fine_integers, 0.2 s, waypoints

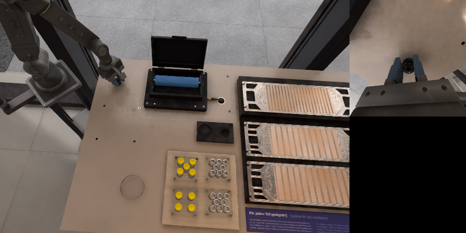R 205 224 929, 23 6 -97, 23 -97 0, 26. Camera 814 15 1787, -32 30 -90, 66 75 1
20542,22351,92867,-30683,-3574,-3740,2594

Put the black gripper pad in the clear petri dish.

20774,22187,96167,-30687,-3573,-3741,2111
